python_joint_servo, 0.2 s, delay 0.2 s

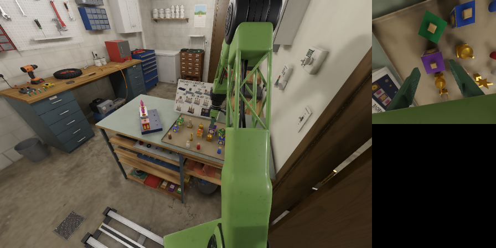R joints 18 33 115 0 33 109, 726 -213 88, 0 0 -100, -80 60 0, 68. Torso joints 637. Base. Head -14 38. Camera 23 174 691, 77 -20 -61, -25 -97 0
arm.servo_j([0.310, 0.573, 2.000, 0.003, 0.569, 1.896])
arm.gripper.move(0.068)
torso.move(0.637)
base.move(0.000, 0.000, 0.000)
head.move(-0.250, 0.661)

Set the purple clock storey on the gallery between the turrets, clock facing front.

arm.servo_j([0.310, 0.618, 2.018, 0.003, 0.507, 1.896])
head.move(-0.252, 0.660)
